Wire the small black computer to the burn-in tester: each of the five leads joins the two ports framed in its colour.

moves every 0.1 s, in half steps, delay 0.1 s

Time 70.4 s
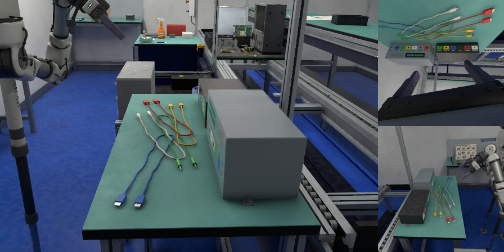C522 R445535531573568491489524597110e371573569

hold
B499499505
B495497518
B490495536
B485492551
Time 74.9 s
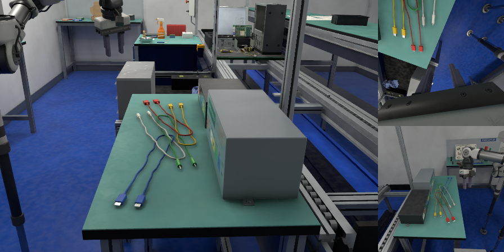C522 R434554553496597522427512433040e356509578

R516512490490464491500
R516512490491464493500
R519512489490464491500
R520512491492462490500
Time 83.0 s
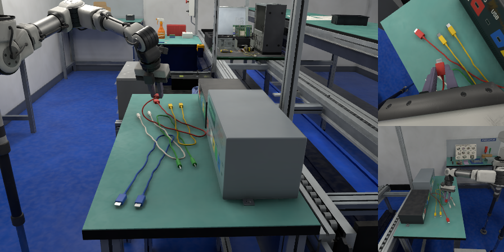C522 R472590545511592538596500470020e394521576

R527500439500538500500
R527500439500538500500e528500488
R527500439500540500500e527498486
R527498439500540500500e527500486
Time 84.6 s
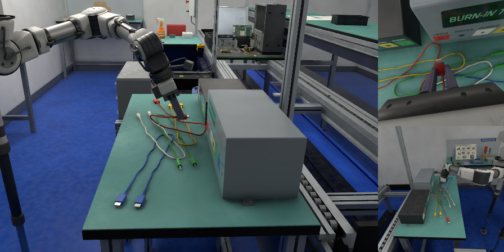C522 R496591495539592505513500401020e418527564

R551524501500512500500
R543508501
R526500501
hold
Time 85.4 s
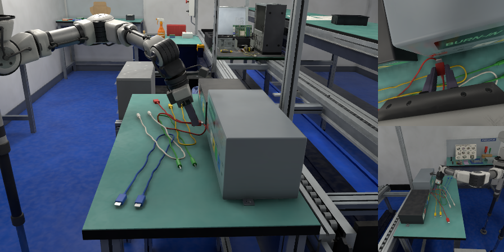C522 R506595495539592502506500400020e423533560

R506502498
R514502497e506496494
R518502498
R516500498
R515500499501500497500
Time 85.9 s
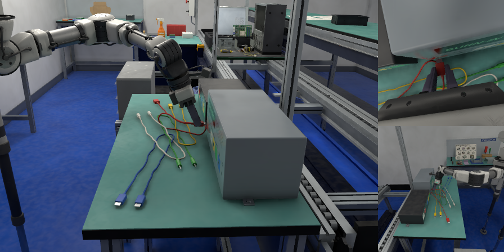C522 R508596495539592502506500400020e424532559

R520500501
R524502502501500496500
R526502501
R524502502
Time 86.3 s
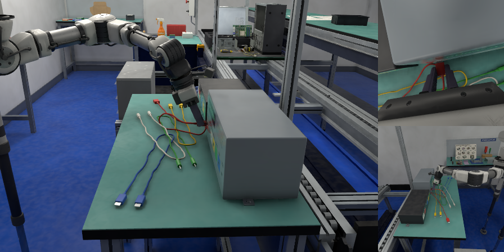C522 R510596495539592503506500400020e425533558

R520502501
hold
hold
hold
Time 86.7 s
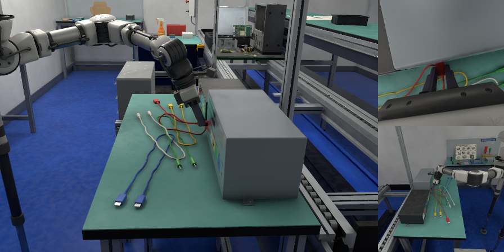C522 R511596495538592503506500400020e426533557

R509502501
R500502500
R497502499
R497502499
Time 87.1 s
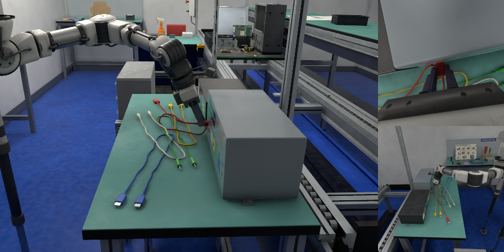C522 R511596495540592503506500400020e425533558

hold
hold
R497502499500500500512
hold
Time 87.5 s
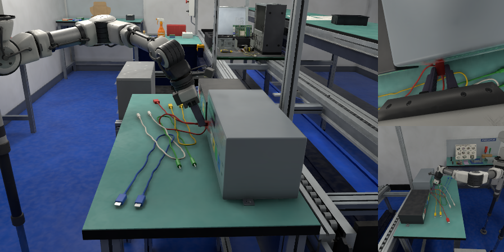C522 R511596495541591503506500400020e425533558

hold
hold
hold
hold
R494486500e496488501
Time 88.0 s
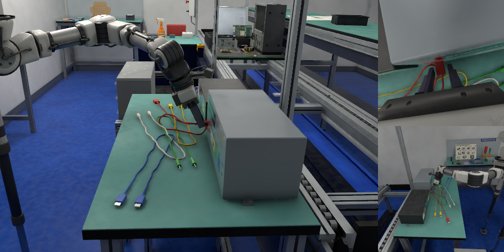C522 R511596495541591503506500400032e425533558

R480464499e488474507
R475454490500508500493e483470511
R477462477500522500500
R488478466500532500500
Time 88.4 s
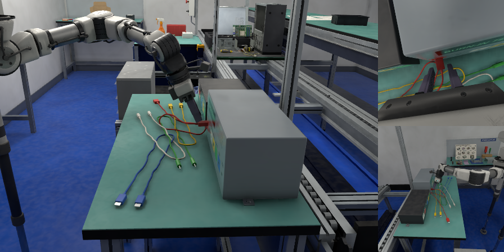C522 R508591494541591502505500400032e423529560

R495494462501536502500
R500500458498538501500
R500502458498540501500
R498502458500540500500e510510492
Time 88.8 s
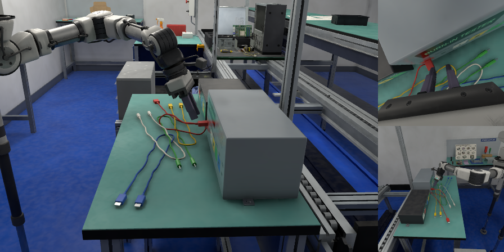C522 R506587486540591491479500402025e423530559

R498502458500538500500
R498502458500538500500
R498502460500538500500
R498502460500538500500
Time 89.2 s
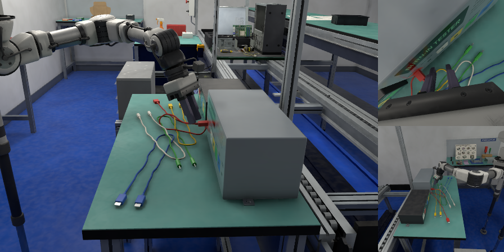C522 R505588477536591480452500412025e426533558

R498504458500538500500
R498504460500538500500e517516483
R498502458498540501500e518514481
R496504461498540501500e520514478
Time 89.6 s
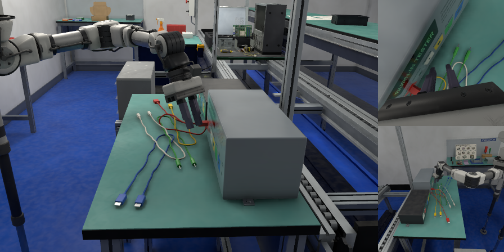C522 R505588469529591471430500429025e429537554

R496510461500538500500
R495518462500538500500
R493526462501538502500
R493530469500534500500
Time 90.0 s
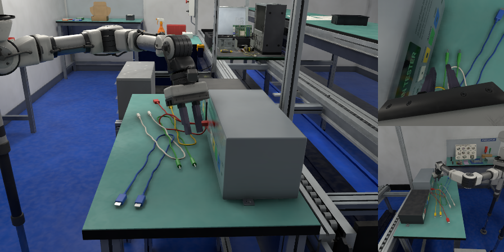C522 R504590460519591463412499452025e433541550

R495528474500526500500
R496520484500516500500
R497510492
hold
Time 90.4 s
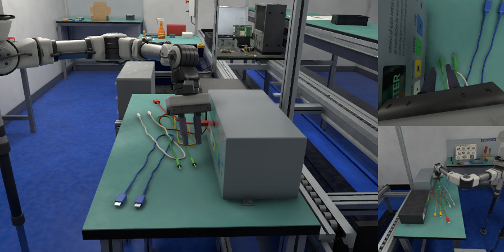C522 R503595455512591460405499469025e436546545

hold
R503516497
R504530494500498500500e507508495
R504538492e505510492
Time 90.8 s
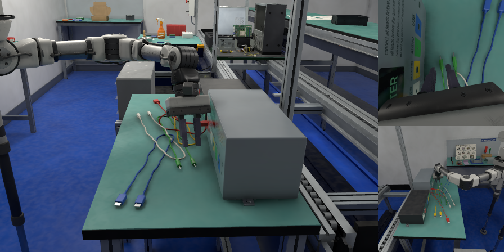C522 R503596455511591460405499470025e437547545

R504534492
R504530492
R502526493
R502514495
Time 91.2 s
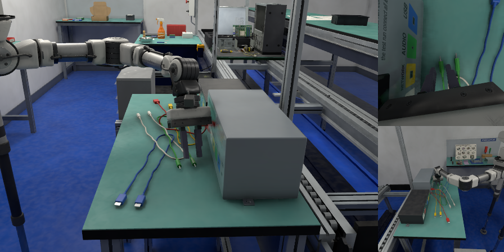C522 R504605453511591460405499470025e437550544

hold
hold
R498500501500500500475
hold
hold
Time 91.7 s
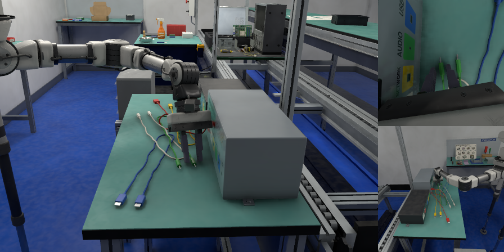C522 R504606452512591460405499470025e438551543

hold
hold
hold
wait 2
R500476506
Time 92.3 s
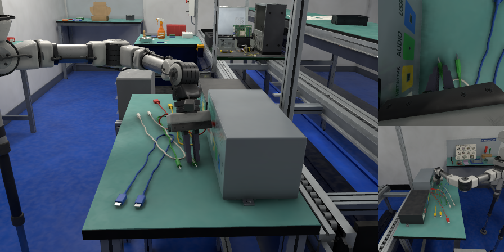C522 R504606452512591460405499470011e438551543

R497450514500498500500
R494430530502492499500e484460527
R490428544502486499500
R488446555500476500500
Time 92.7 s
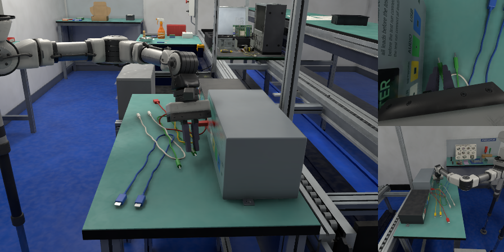C522 R503598455513591461406499467011e436547546

R488472562500468500500e462474548
R488490566500464500500e458478549
R488498566500464500500e456480548
R488500566500464500500
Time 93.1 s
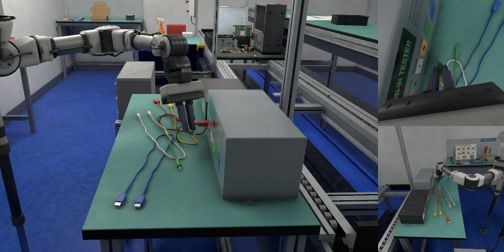C522 R501590468521591465415500448011e428541556

R487502564501464502500
R489498564500464500500
R488498566500462500500e457484535
R488500566500462500500e457480533
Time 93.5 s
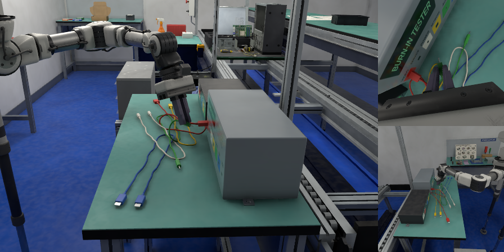C522 R498590481530591471431500427011e419538564

R488500566500464500500e459480528
R488500566500464500500
R486500567500464500500
R486498567500464500500
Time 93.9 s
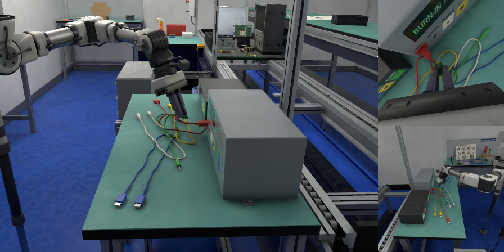C522 R495590496536591480453499411011e410535571

R485500565501464502500
R488500566501462502500e464482517
R488500566500464500500
R496506559502466499500
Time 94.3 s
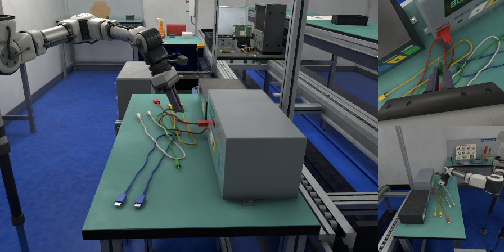C522 R492589509540591490479499402011e402533575

R507516549500468500500
R528526530500474500500
R543530514500482500500e536510483
R548522504e541504479
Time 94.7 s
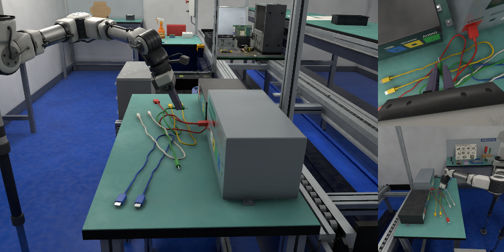C522 R494592520541591500502499400011e400533576

R541508502
R523500500
R508498499
R502498499500498500500
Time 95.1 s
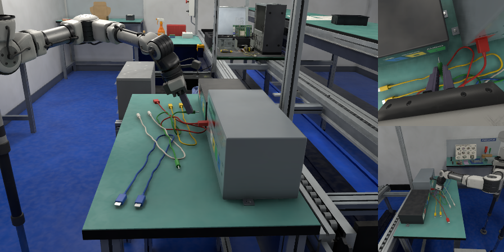C522 R502595521541591501505499400011e406534573

hold
hold
hold
R509500501
R517502500500502500500
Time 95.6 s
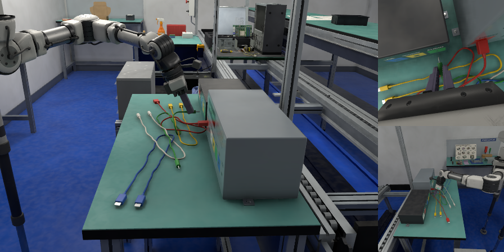C522 R502595520541591502506499400011e406534573

R520502501
R520500501
R520500501
R522500501501500497500
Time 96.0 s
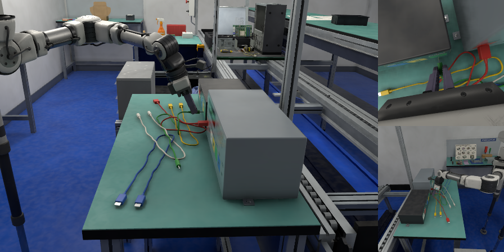C522 R506595521541591501505499400011e409535572

R523500500
R526500501
R522500501501500496500
hold
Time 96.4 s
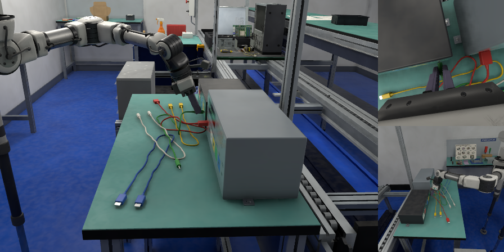C522 R509595521540592502505500400011e411536570

hold
R504500501
R498500501
R497500499
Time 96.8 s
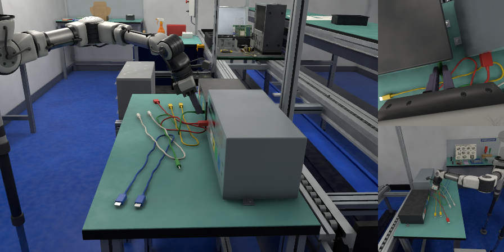C522 R510595521541591502506500400011e411536570

R497500499
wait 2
R497500499500500500513
Re496492501
hold
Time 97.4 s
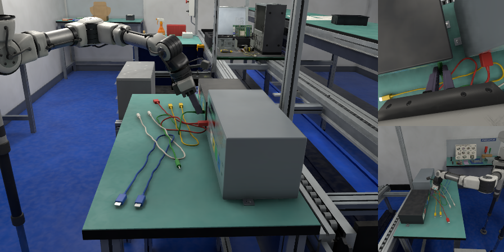C522 R510595521543590502506500400011e411536571

hold
hold
hold
R494488500
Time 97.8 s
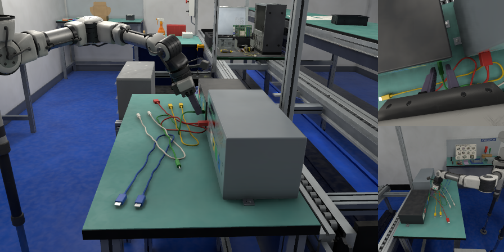C522 R509595521543590502506500400024e410535571

R481466501
R473454508500492500503
R474462522500480500500
R480478533498470501500e486474503
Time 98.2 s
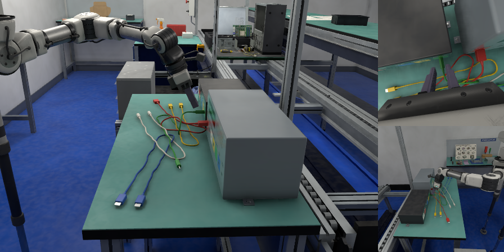C522 R505588522543590504510500400024e408532572

R487492541499464503500
R492500541501462502500
R494504543500460500500
R493502541500462500500
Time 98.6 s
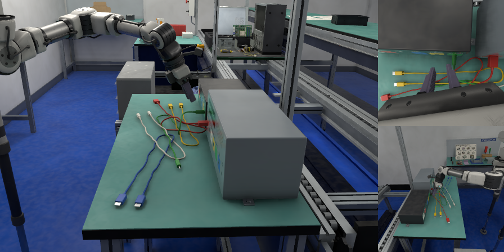C522 R503587530539591514535500406027e405528573

R493500541500462500500e499490498
R493502541500462500500e504488494
R492502541502462499500
R492502541500462500500
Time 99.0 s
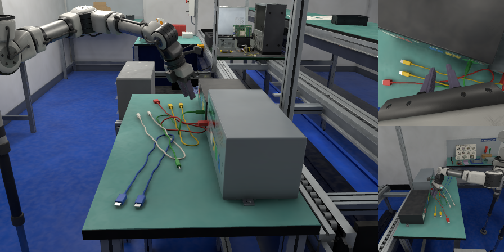C522 R501587538535591523557499418027e405527572

R491502539500462500500
R491504539501462502500
R493502539501462502500e507496495
R493502539500462500500e505494496
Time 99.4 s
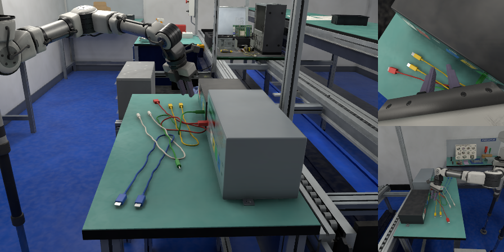C522 R499588547525591533579500439027e406527572

R491502539500462500500e505496496
R489502540500462500500e505498496
R491502539500460500500e507500495
R491506539500462500500e506506498
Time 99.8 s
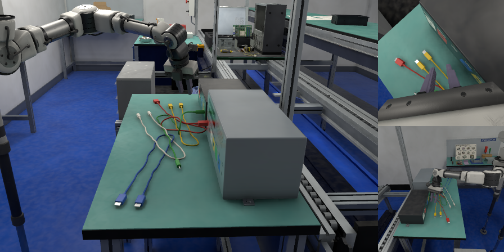C522 R497588556515591539593500464027e407526571

R488514538500462500500e508508497
R488522538500462500500
R488526536500464500500
R488528532500468500500
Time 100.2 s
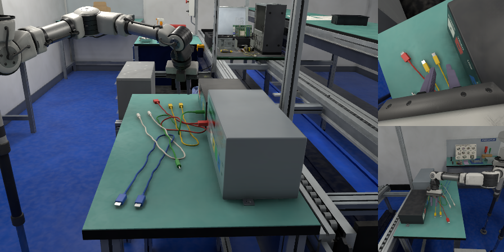C522 R495591563505591541599500488027e408527570

R490524525500474500500
R495516515500484500500
R498508505
R499502503500498500500
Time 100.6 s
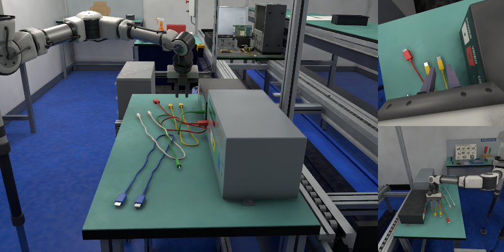C522 R493596568497591541600501507027e409531571

hold
hold
R499516503500496500500
R498532505500494500500e504514501
